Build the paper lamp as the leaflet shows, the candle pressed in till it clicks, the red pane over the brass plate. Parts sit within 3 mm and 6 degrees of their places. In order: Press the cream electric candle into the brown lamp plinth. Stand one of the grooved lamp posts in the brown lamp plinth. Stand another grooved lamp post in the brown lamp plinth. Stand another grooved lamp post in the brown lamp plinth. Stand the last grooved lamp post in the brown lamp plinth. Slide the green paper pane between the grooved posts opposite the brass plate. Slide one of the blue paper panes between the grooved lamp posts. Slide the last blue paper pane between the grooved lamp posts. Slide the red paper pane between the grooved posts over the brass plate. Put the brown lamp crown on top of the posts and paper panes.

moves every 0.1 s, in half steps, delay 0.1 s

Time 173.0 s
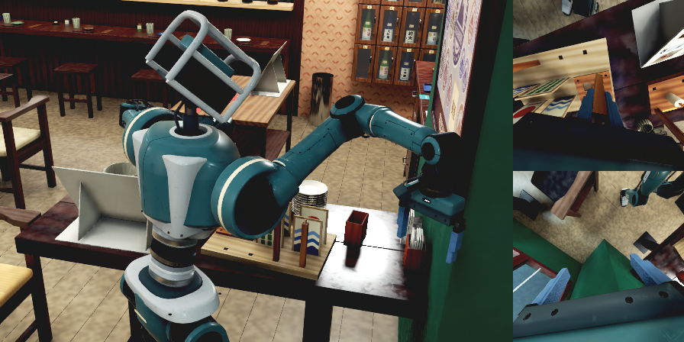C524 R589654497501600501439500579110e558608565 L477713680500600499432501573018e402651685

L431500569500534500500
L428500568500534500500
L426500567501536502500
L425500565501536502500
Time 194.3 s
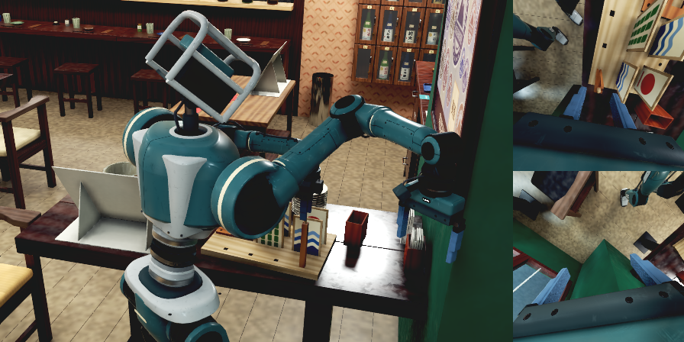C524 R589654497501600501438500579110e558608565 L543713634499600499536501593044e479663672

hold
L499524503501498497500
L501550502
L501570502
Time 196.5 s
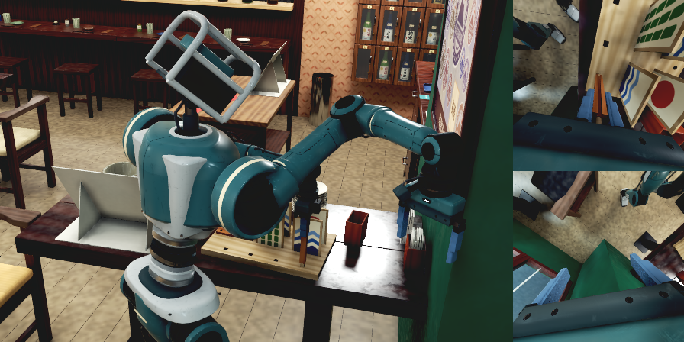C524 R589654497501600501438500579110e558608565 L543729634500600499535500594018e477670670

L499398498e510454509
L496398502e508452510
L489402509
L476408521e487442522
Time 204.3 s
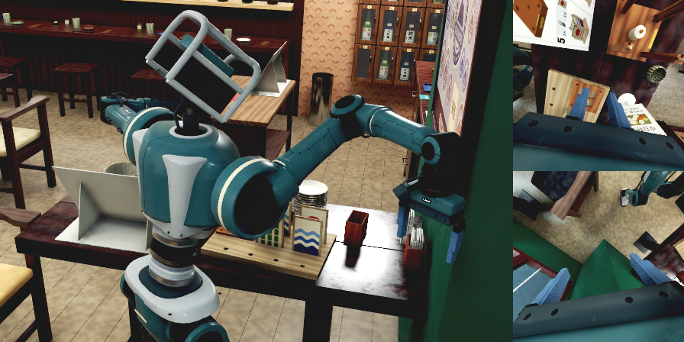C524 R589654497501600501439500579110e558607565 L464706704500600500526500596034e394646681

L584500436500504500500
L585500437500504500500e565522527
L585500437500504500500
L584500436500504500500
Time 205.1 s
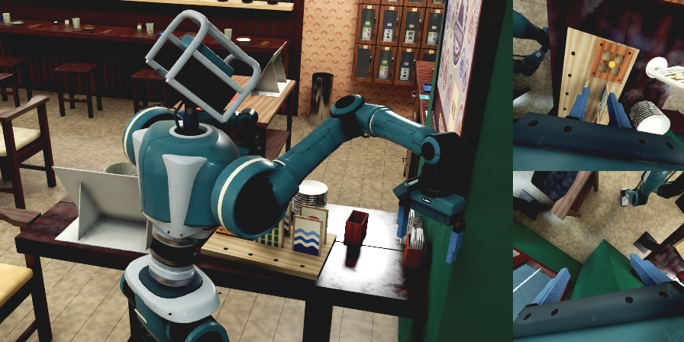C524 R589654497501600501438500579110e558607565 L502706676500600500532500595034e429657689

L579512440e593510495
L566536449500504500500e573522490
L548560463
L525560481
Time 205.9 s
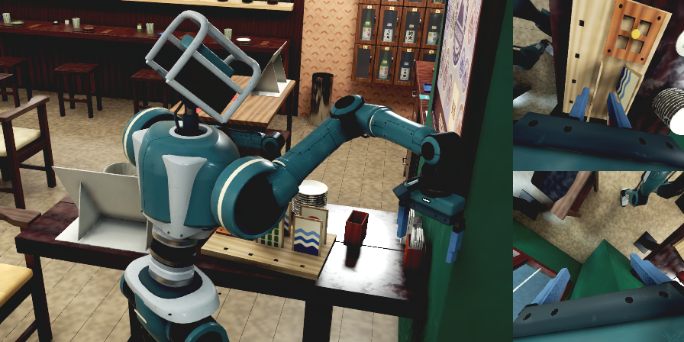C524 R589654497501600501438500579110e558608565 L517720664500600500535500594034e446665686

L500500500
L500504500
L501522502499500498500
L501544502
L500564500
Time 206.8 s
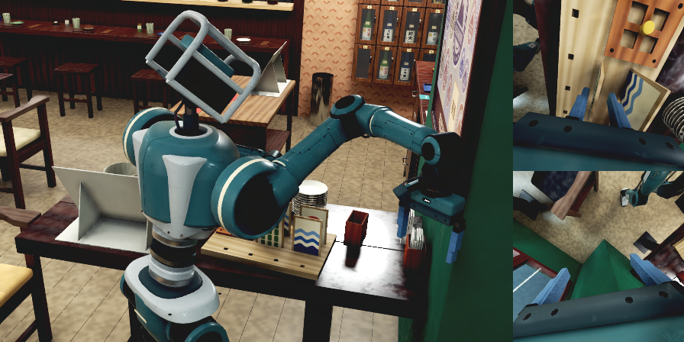C524 R589654497501600501439500579110e558608565 L517738665500600500535500594034e446672684

L500506500
hold
L500500500500500500466
hold
hold
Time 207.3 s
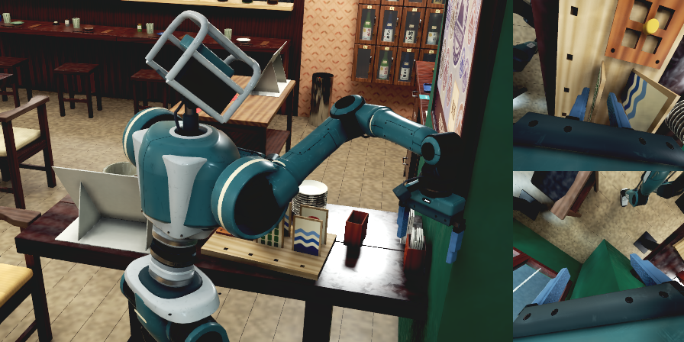C524 R589654497501600501439500579110e558608565 L517739665500600500535500594025e446673684

hold
hold
hold
hold
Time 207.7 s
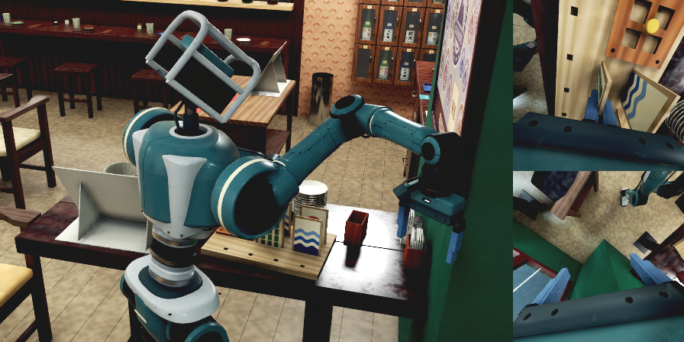C524 R589654497501600501439500579110e558608565 L517739665500600500535500594004e446673684

hold
L500476500
L500448500
L500424500
L500408500e502458514
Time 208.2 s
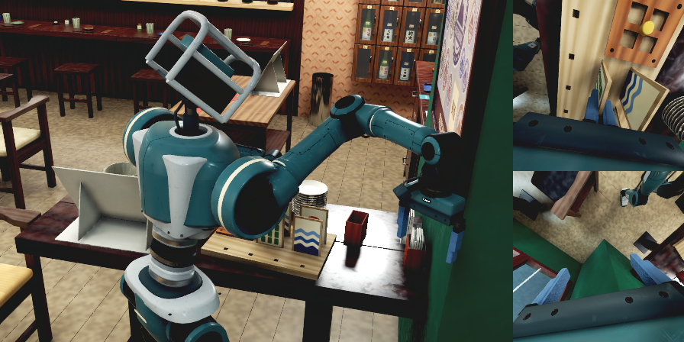C524 R589654497501600501439500579110e558608565 L517734665501600500535500594003e445671684

L498398501
L498396501
L499396498
L497398499
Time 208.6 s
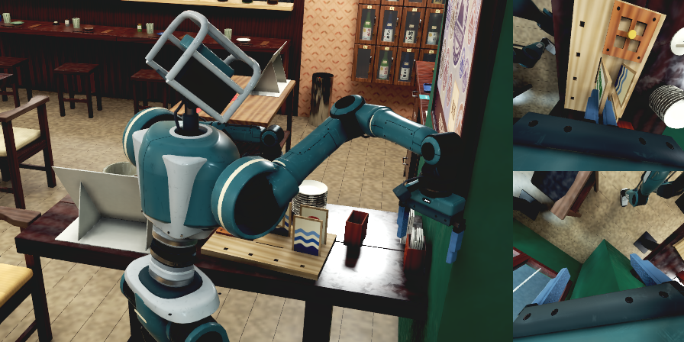C524 R589654497501600501439500579110e558608565 L517709665501600500535500594003e446659688

L490400506
L478408515e483446511
L453432532e450446514
L429460548499496503500e423466512
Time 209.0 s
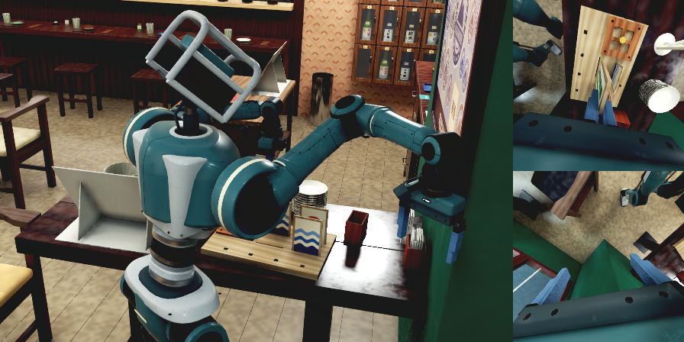C524 R589654497501600501439500579110e558607565 L515690666501600500535500594003e445651689

L418482557
L416494560500496500500
L416502558
L414502559500496500500
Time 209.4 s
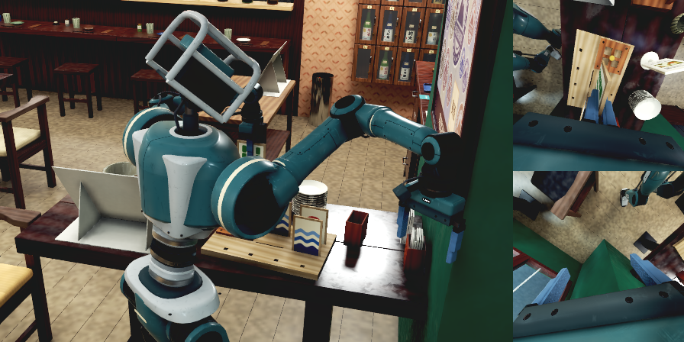C524 R589654497501600501439500579110e558607565 L495684680501600500532500595003e420647690

L414500559
L416500558501496502500
L415500561501496502500
L415500561
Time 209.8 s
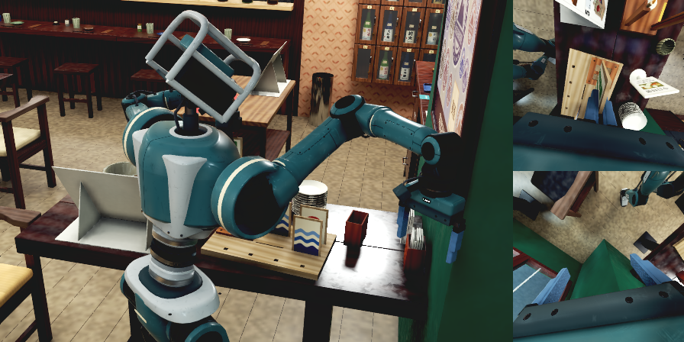C524 R589654497501600501439500579110e558607565 L476684693500600500530500596003e401645684

L415500561500496500500
L414500559
L416500558500496500500
L416500558501496502500
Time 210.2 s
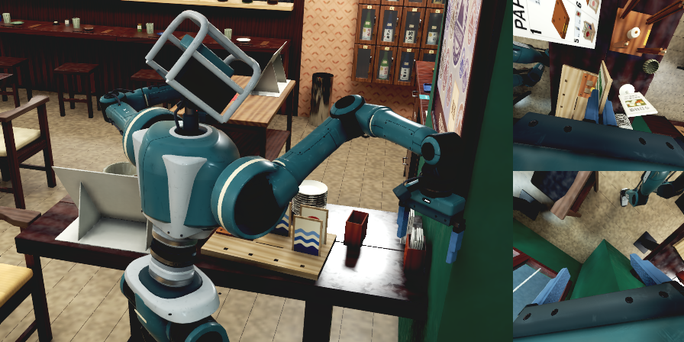C524 R589654497501600501439500579110e558607565 L459684704501600499528501596003e390642679

L416500558501496502500
L416500558
L418500557502496499500
L424502552
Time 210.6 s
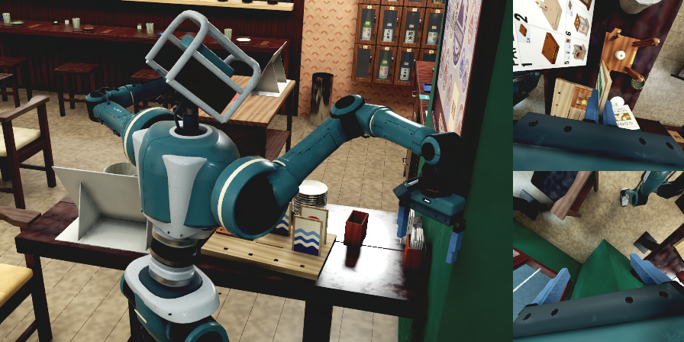C524 R589654497501600501439500579110e558607565 L440684717500600499525501597003e382640672

L446510537501498502500
L470516521501498502500
L487512510
hold
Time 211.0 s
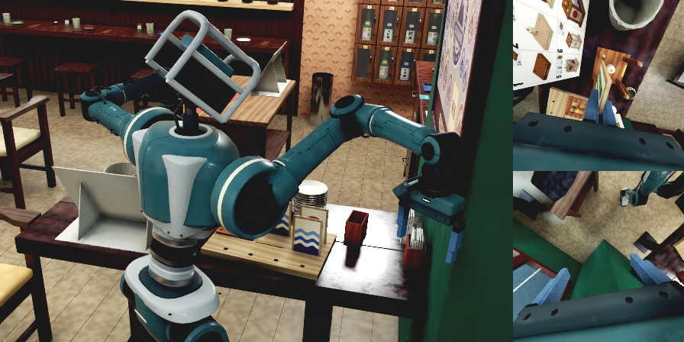C524 R589654497501600501439500579110e558607565 L428686726500600500523500597003e379638670

hold
hold
L502502499
L502508499
L502512499
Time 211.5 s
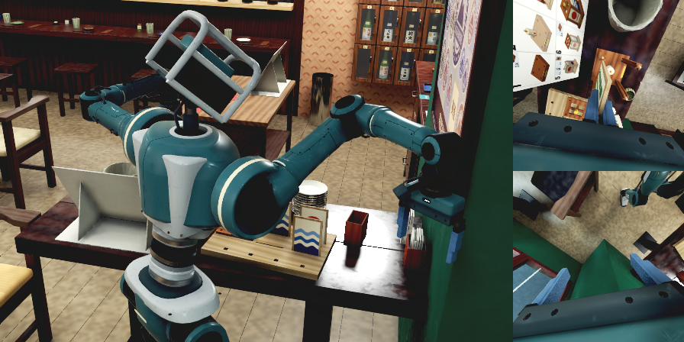C524 R589654497501600501439500579110e558607565 L427687726500600500523500597003e379638669

L502510499
L503510501
L500510500
L500512500
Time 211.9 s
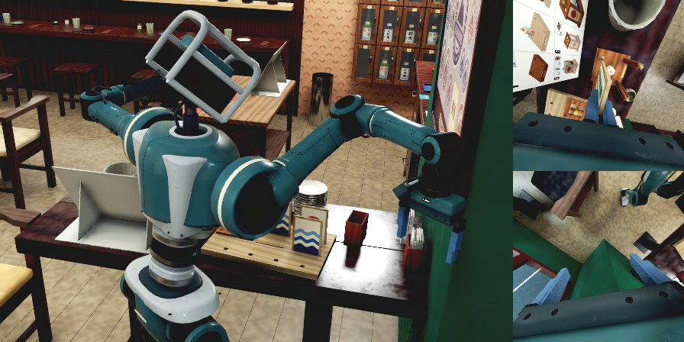C524 R589654497501600501439500579110e558607565 L428689726500600500523500597003e379638670

L500512500
L500512500
L500510500
L500510500
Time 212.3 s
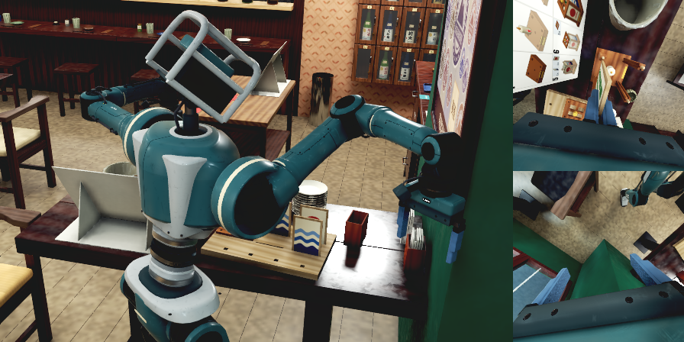C524 R589654497501600501438500579110e558607565 L428692726500600500523500597003e379638669

L500510500
L500508500
hold
hold
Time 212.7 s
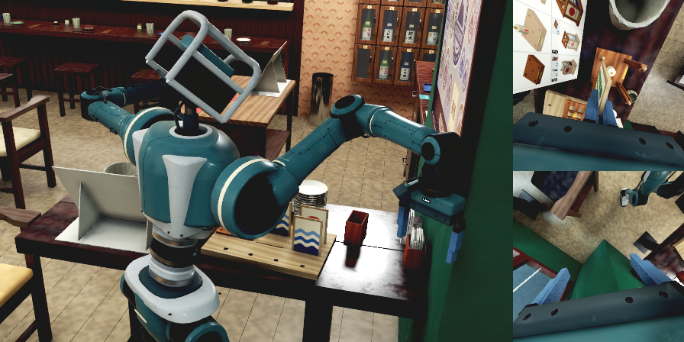C524 R589654497501600501438500579110e558607565 L428694726500600500523500597003e379638669

hold
L500520500
L500542500
L501556502
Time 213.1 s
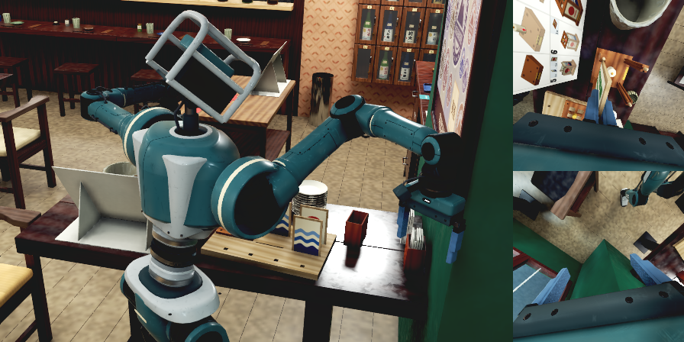C524 R589654497501600501439500579110e558607565 L428698726500600500523500597003e379638670

L501562502
L500566500
L500566500
L500566500
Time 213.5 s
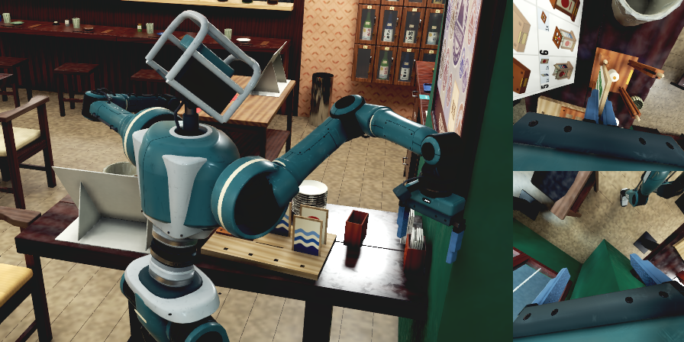C524 R589654497501600501439500579110e558607565 L428711726500600500523500597003e380639671

L501564502500498500500
L501562502
L500558500
L500544500
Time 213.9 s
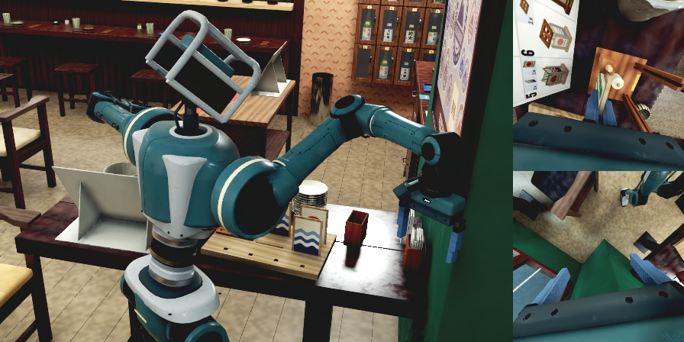C524 R589654497501600501439500579110e558607565 L428725726500600499522501597003e383641673

L500528500
L500520500
L500514500
L501508502
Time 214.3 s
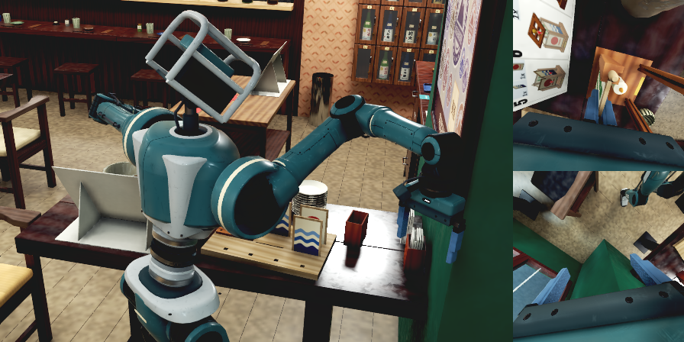C524 R589654497501600501439500579110e558607565 L428732726500600500522500598003e385643675

hold
hold
L501502502500500500500
hold
hold
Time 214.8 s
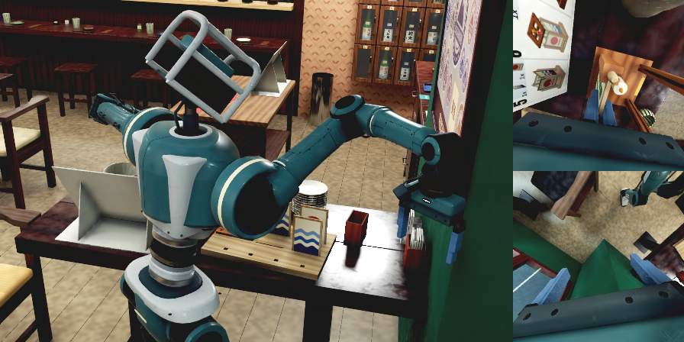C524 R589654497501600501439500579110e558607565 L427732726500600499522501598003e385643675

hold
L500500500500500500500
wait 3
L500500500500500500525
hold
hold
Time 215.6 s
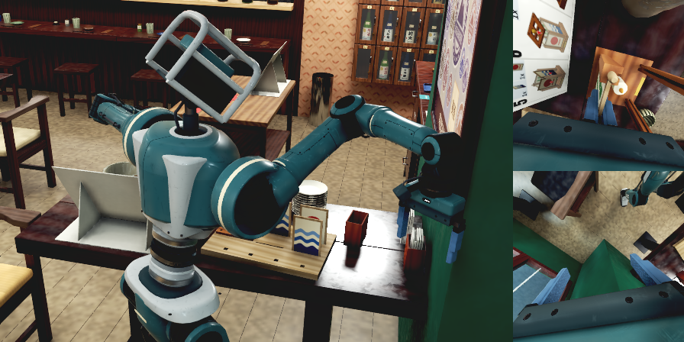C524 R589654497501600501439500579110e558607565 L427732726500600499522501598008e385643675

hold
hold
hold
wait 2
L500478500502500499500
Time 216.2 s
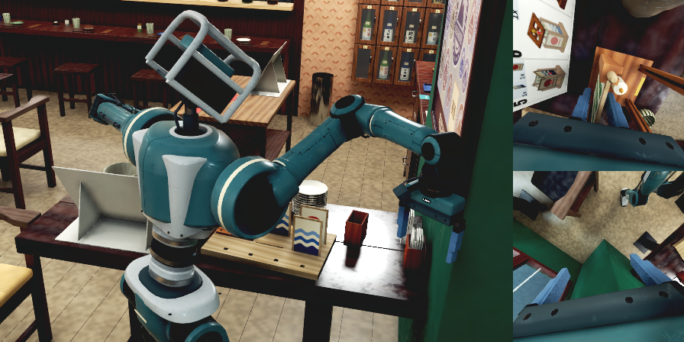C524 R589654497501600501439500579110e558607565 L427732726500600499522501598028e385643675

L500454500
L500428500
L505412496501500502506
L527414487501502502500
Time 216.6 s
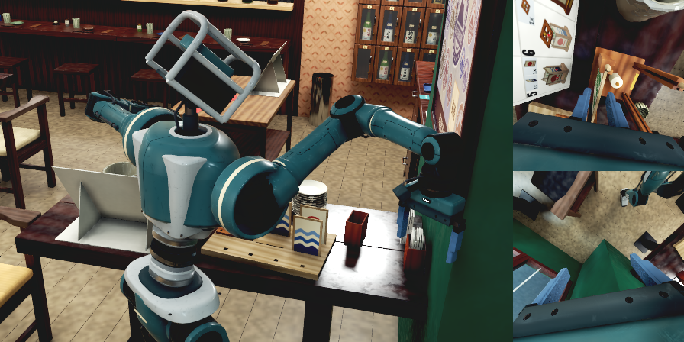C524 R589654497501600501439500579110e558607565 L428717726500600500522500598028e381639672

L553432476500502500500
L575462467500502500500
L590488461500504500500
L596498459500504500500
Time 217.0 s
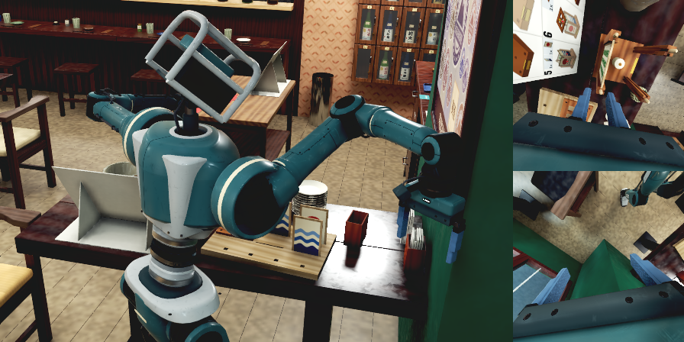C524 R589654497501600501439500579110e558607565 L441707721500600501524499597031e382640673

L597500456500504500500
L594500455500504500500
L593500458499504498500
L595502457499504498500
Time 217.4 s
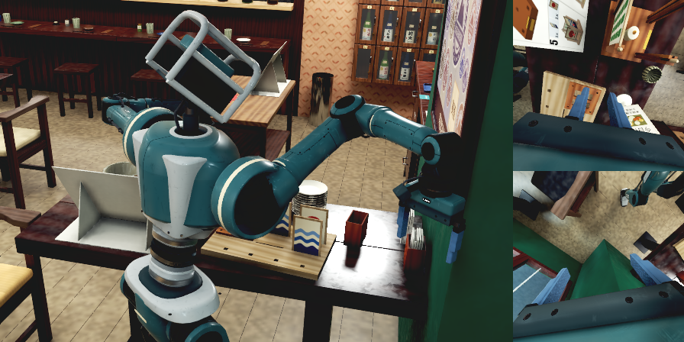C524 R589654497501600501439500579110e558607565 L462707711500600501527499596034e392645680

L595500457500504500500e573526531
L595500457500504500500e579520529
L596500459500504500500
L595500457500504500500
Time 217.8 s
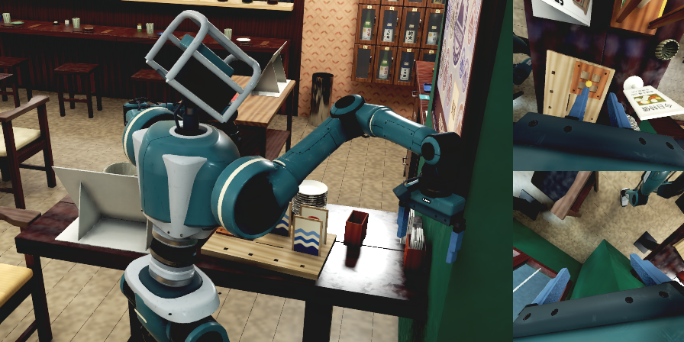C524 R589654497501600501438500579110e558607565 L483707702500600501530499595034e407651686

L595500457499504498500
L595500457499504498500
L593500458500504500500
L593504458500504500500
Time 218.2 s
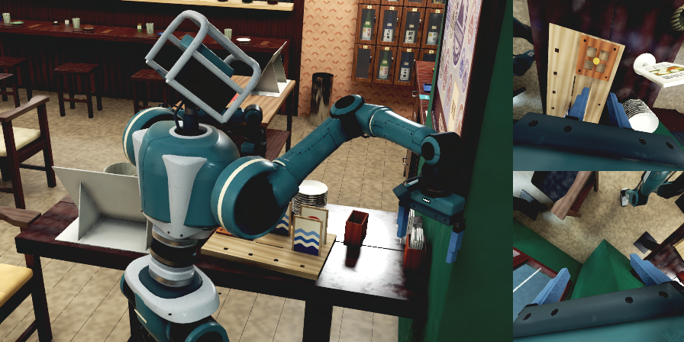C524 R589654497501600501439500579110e558607565 L504707692500600501533499595034e427656690

L589512459
L575536467500502500500
L553558476e550520486
L527560487501502497500
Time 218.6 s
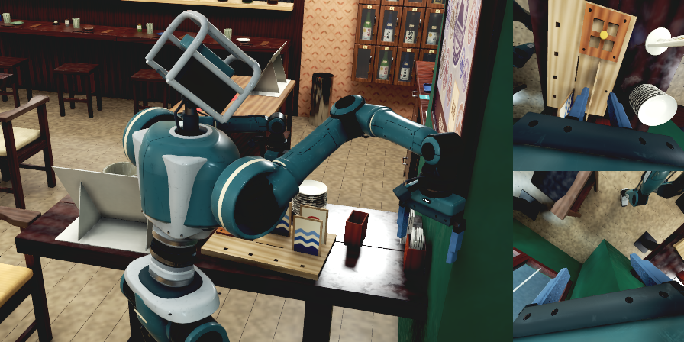C524 R589654497501600501439500579110e558607565 L522713684499600500535500594034e447660688

L509546496501502497500
L500524500
L500508500
hold
